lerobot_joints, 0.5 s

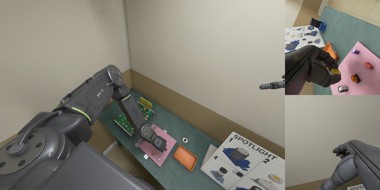R joints 142 62 -113 134 -110 68 -45, 480 -164 582, 46 58 -67, 77 -63 -1, 81, tips 13 -10 103, 18 89 104, 3 90 105, -11 90 102, -24 88 86. L joints 84 25 -147 110 149 20 -104, 358 50 86, 34 -6 -94, 18 98 0, 13, tips 13 -27 104, 20 -51 105, 5 -54 105, -8 -34 49, -18 -34 45. Torso joints 906. Base. Camera 124 37 757, 60 34 -72, 49 -87 0
{"right_j1.pos": 142.0, "right_j2.pos": 61.9, "right_j3.pos": -113.3, "right_j4.pos": 134.3, "right_j5.pos": -110.4, "right_j6.pos": 68.1, "right_j7.pos": -45.3, "right_grip.pos": 100, "right_thumb_x.pos": 12.6, "right_thumb_y.pos": -10.4, "right_thumb_z.pos": 103.3, "right_index_x.pos": 17.8, "right_index_y.pos": 89.0, "right_index_z.pos": 104.3, "right_middle_x.pos": 3.3, "right_middle_y.pos": 89.6, "right_middle_z.pos": 105.3, "right_ring_x.pos": -10.5, "right_ring_y.pos": 89.9, "right_ring_z.pos": 102.2, "right_little_x.pos": -23.7, "right_little_y.pos": 87.9, "right_little_z.pos": 85.8, "left_j1.pos": 84.1, "left_j2.pos": 25.2, "left_j3.pos": -146.9, "left_j4.pos": 110.3, "left_j5.pos": 148.5, "left_j6.pos": 19.6, "left_j7.pos": -104.2, "left_grip.pos": 16, "left_thumb_x.pos": 13.4, "left_thumb_y.pos": -26.7, "left_thumb_z.pos": 104.3, "left_index_x.pos": 20.1, "left_index_y.pos": -51.4, "left_index_z.pos": 104.8, "left_middle_x.pos": 5.4, "left_middle_y.pos": -53.7, "left_middle_z.pos": 105.4, "left_ring_x.pos": -7.9, "left_ring_y.pos": -34.4, "left_ring_z.pos": 49.4, "left_little_x.pos": -17.8, "left_little_y.pos": -33.6, "left_little_z.pos": 44.9, "t1.pos": 906.3, "forward.pos": 0.0, "left.pos": 0.0, "turn_left.pos": 0.0}

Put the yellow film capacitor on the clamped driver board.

{"right_j1.pos": 142.1, "right_j2.pos": 61.9, "right_j3.pos": -113.2, "right_j4.pos": 134.3, "right_j5.pos": -110.3, "right_j6.pos": 68.1, "right_j7.pos": -45.4, "right_grip.pos": 100, "right_thumb_x.pos": 12.5, "right_thumb_y.pos": -10.3, "right_thumb_z.pos": 103.3, "right_index_x.pos": 17.8, "right_index_y.pos": 89.0, "right_index_z.pos": 104.3, "right_middle_x.pos": 3.3, "right_middle_y.pos": 89.6, "right_middle_z.pos": 105.3, "right_ring_x.pos": -10.6, "right_ring_y.pos": 89.9, "right_ring_z.pos": 102.2, "right_little_x.pos": -23.7, "right_little_y.pos": 87.8, "right_little_z.pos": 85.8, "left_j1.pos": 71.8, "left_j2.pos": 61.7, "left_j3.pos": -124.7, "left_j4.pos": 103.3, "left_j5.pos": 132.7, "left_j6.pos": -14.3, "left_j7.pos": -115.8, "left_grip.pos": 1, "left_thumb_x.pos": 13.2, "left_thumb_y.pos": -34.5, "left_thumb_z.pos": 102.5, "left_index_x.pos": 19.1, "left_index_y.pos": -48.5, "left_index_z.pos": 104.8, "left_middle_x.pos": 5.3, "left_middle_y.pos": -47.9, "left_middle_z.pos": 103.4, "left_ring_x.pos": -8.1, "left_ring_y.pos": -35.6, "left_ring_z.pos": 47.0, "left_little_x.pos": -17.8, "left_little_y.pos": -34.8, "left_little_z.pos": 43.7, "t1.pos": 905.7, "forward.pos": -0.1, "left.pos": -0.1, "turn_left.pos": 0.0}
